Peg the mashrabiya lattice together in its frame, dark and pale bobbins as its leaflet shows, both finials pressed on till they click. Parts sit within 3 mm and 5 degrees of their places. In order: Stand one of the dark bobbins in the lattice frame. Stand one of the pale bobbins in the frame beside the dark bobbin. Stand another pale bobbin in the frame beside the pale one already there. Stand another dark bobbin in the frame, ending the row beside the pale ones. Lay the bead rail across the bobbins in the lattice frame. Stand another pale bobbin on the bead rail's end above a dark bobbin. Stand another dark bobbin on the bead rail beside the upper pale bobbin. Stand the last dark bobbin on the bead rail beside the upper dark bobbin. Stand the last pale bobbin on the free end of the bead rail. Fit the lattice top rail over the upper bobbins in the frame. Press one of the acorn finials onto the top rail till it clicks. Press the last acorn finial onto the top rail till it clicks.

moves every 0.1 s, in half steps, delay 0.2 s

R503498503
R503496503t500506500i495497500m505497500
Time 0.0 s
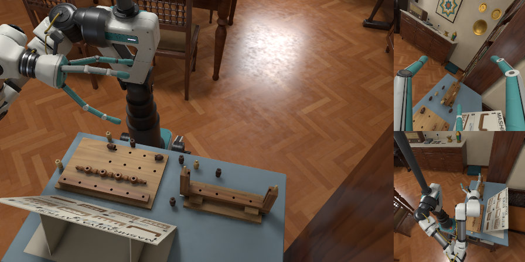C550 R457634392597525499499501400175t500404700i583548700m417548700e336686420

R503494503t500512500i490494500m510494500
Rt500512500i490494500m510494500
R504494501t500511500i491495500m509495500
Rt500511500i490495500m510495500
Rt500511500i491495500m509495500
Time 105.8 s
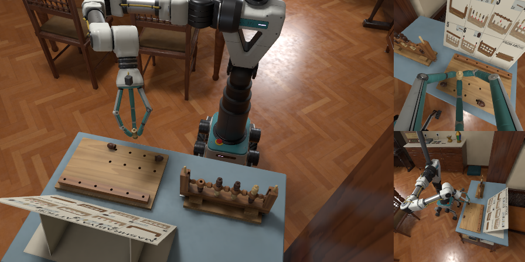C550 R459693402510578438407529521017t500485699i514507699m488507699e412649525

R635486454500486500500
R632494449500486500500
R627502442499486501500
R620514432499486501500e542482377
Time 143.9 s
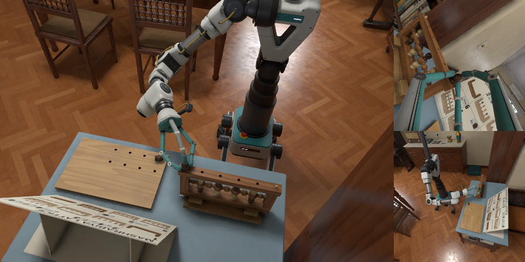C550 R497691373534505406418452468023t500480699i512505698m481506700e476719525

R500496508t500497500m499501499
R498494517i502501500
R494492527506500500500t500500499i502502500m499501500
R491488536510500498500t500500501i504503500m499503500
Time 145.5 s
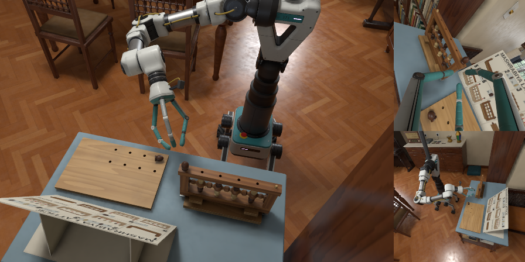C550 R488693392528552419413479456035t500476699i521512699m478512699e452681534

R479518525548518502500
R479522522547518503500
R481524517547520503500
R482526516545520505500
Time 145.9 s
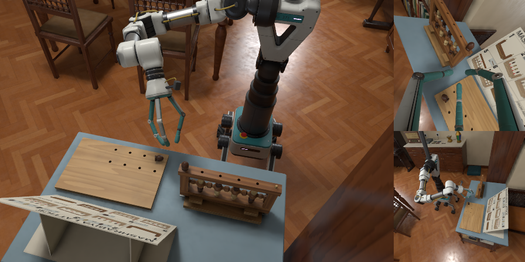C550 R483698398522572434409491460036t500475699i521512699m478512699e451676527

R485528513545520505500
R486532512545522507500
R488534510544522509500
R489536506543522510500
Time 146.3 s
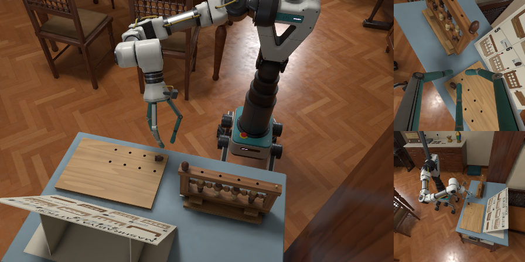C550 R479703401514587452405498468036t500475699i521512699m478512699e453676516

R492538503543524510500
R494540500541524512500
R497540500540522513500e526486429
R499538499536520512500e523476439
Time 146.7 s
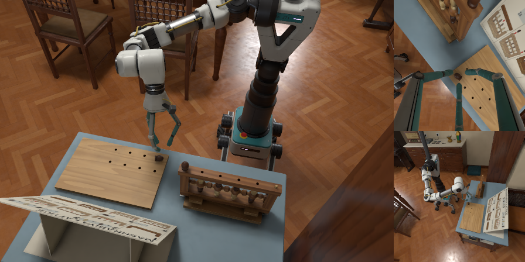C550 R476712404505597477402501482036t500475699i521512699m478512699e458676499

R499532499529516511500e517476453
R500526500520512508500e512482467
R500518503e505488483
R501510501e500490494
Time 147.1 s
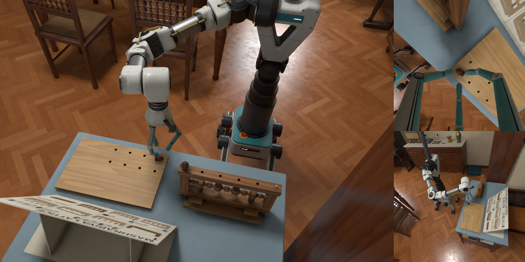C550 R475718405498600495400498492036t500475699i521512699m478512699e460673492

hold
hold
hold
hold
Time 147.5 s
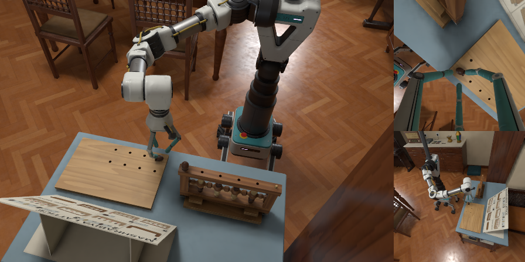C550 R474720405496600500400496495036t500475699i521512699m478512699e461671490

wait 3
R501508501
R500518500501500501500
R497532500
R499540499
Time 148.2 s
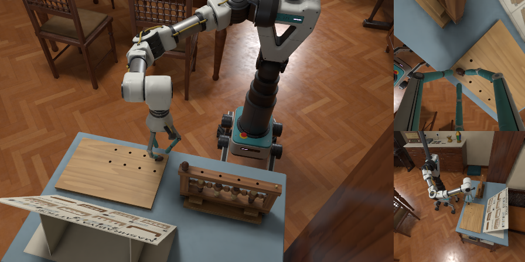C550 R474721405496600500400496495036t500475699i521512699m478512699e461671490

R497540500
R499536501
R500526503
R501516501
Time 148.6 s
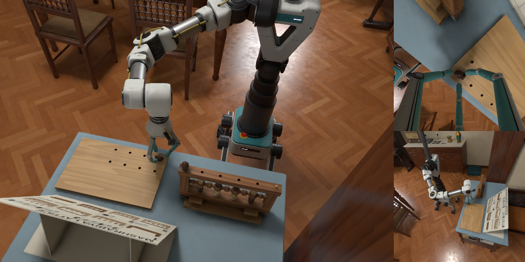C550 R474728405495600500400495495036t500475699i521512699m478512699e461673490

hold
hold
hold
Rt500505500i496498500m504499500
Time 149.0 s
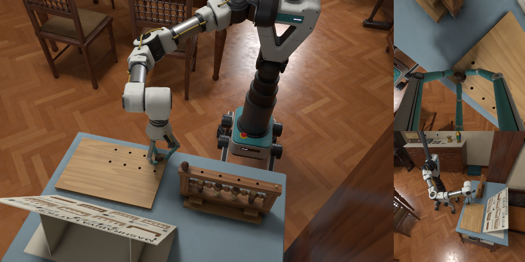C550 R473731405495600500400495495036t500475699i521512699m478512699e461674491

hold
Rt500505500
Rt500505500i497498500m503498500
Rt500505500i497498500
Rt500505500i497498500m503498500
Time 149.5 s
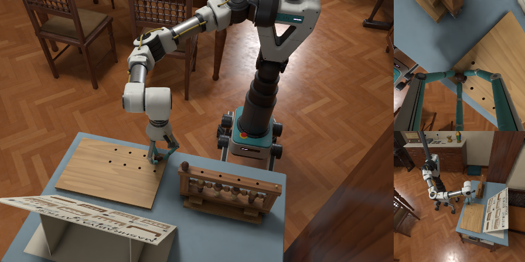C550 R473731405495600500400495495028t500480699i517510699m482511699e461675491

Rt500501500i500501500m499500500
Rt500505498i495497498m505497498
Rt500509496i489494496m510494496
Rt500508497
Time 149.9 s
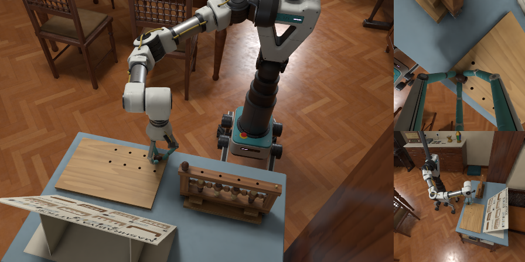C550 R473731404495600500400495495024t500483700i516509699m483510699e461675491

Rt500505499i492496498m509495498
Rt500504499
hold
Rt500503499i493497498m507497498
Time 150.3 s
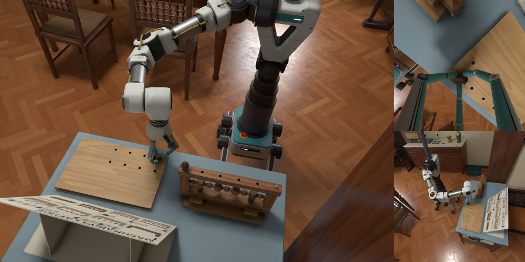C550 R473731405495600500400495495020t500486699i515508699m484509699e461675491

hold
hold
R501494501
R503490503
R504478501499502501500
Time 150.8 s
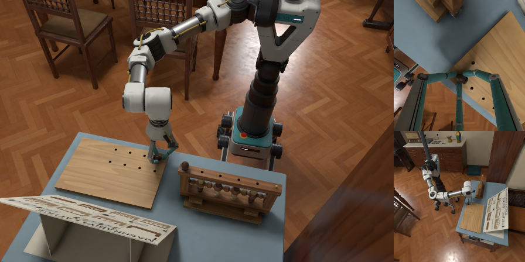C550 R473731405495600500400495495021t500485699i515508699m484509699e461674491

R507466501496504502500
R513450498493510504500
R520440497489518506500
R530436492483526509500
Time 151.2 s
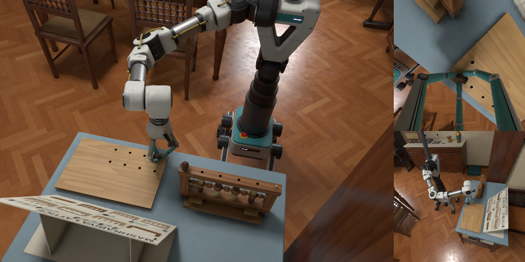C550 R474728404495600499400495496021t500485699i515508699m484509699e461673491

R538438489478532509500
R548442485475536509500
R555446483473538511500
R560450480472540509500i492498498m508498498
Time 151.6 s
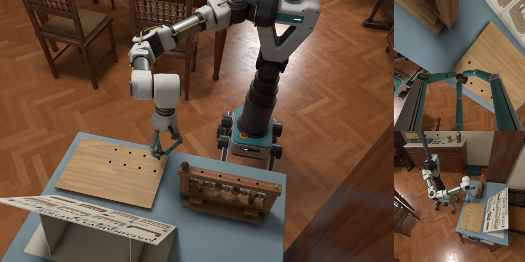C550 R477719403490599492401491509021t500485699i515508699m484509699e460671491

R562454479470538508500e509492481
R563456480470538505500e508484480
R563458477470538505500e511486477
R566462477469538504500
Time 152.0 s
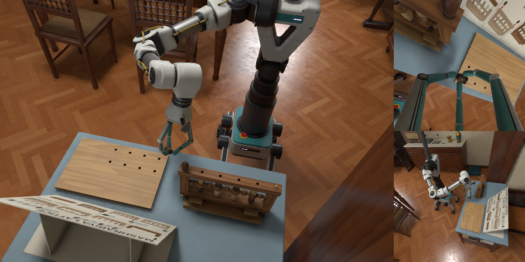C550 R485711398482596480406489532021t500485699i515509699m484510699e461670489

R567462476468536502500e516490471
R566464477468536502500e515482470
R566464477466534501500e518482467
R567466476465534499500e519476466
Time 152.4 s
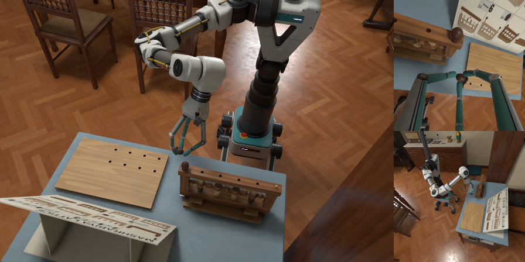C550 R496704393473590467417495555021t500485699i515509699m484510699e465667482

R567468476463534498500e523476464
R567468476463534498500e525468463
R569470477463532495500e525460463
R569470474463530495500e525454463
